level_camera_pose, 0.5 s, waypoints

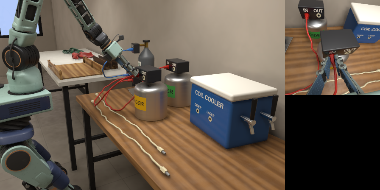R -52 300 1255, 65 75 11, 46 -28 -84, 17. Base. Camera 542, 0 32 95, 100 1 0
R487575564565575511546472416017 B500500500

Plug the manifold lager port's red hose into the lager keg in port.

R487575564565575511546472416030
